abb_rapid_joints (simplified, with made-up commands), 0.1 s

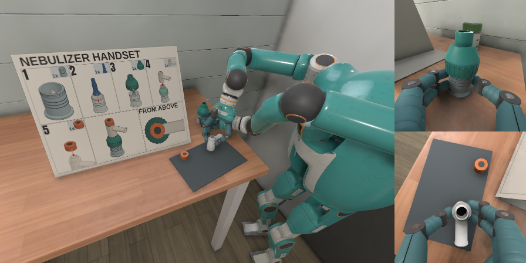R joints 80 57 -63 115 76 -71 120, 467 -74 52, 28 30 -91, 72 -69 0, 22, tips 0 -19 145, 12 20 146, -12 19 146. L joints 116 -1 -120 91 6 -65 -130, 474 -251 26, 77 -58 -25, -60 -80 0, 35, tips 0 27 145, 12 -25 146, -12 -24 146. Torso joints 481. Base. Camera 606 421 520, -12 -75 -65, -99 10 7
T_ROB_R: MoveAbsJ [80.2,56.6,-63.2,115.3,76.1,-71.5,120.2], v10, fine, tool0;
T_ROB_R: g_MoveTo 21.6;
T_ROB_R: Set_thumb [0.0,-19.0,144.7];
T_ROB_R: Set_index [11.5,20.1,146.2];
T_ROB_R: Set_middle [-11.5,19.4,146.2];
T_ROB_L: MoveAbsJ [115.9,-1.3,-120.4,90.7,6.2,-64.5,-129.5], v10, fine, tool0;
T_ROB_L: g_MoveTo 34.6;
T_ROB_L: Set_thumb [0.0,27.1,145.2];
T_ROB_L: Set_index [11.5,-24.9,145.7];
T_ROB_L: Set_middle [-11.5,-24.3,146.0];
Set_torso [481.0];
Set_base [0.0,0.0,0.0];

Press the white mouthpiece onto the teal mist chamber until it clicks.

T_ROB_R: MoveAbsJ [82.4,55.8,-62.9,113.7,78.9,-74.3,119.6], v100, fine, tool0;
T_ROB_R: g_MoveTo 7.1;
T_ROB_R: Set_thumb [0.0,3.7,135.0];
T_ROB_R: Set_index [11.5,1.2,139.2];
T_ROB_R: Set_middle [-11.5,1.6,140.0];
T_ROB_L: MoveAbsJ [115.9,-1.3,-120.4,90.6,6.2,-64.5,-129.6], v10, fine, tool0;
T_ROB_L: g_MoveTo 19.7;
T_ROB_L: Set_thumb [0.0,-4.6,131.8];
T_ROB_L: Set_index [11.5,1.1,135.6];
T_ROB_L: Set_middle [-11.5,-0.3,137.0];
Set_base [0.0,0.1,0.0];
